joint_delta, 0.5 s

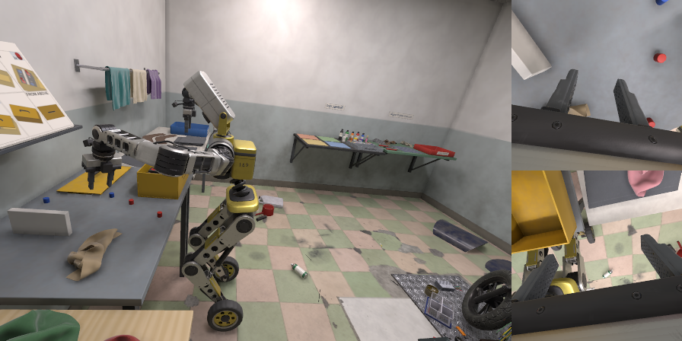R joints 169 76 -126 123 -51 115 -130, 254 -321 1081, 0 0 -100, 0 -100 0, 110. L joints 120 59 -111 97 -77 80 -11, 486 294 971, 21 -10 -97, -72 -68 -8, 49. Torso joints 318. Base. Camera 70 1156 1400, -17 -92 -35, -98 13 13

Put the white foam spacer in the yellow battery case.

R501498501498502501500500 L494515468439466433608497 T499
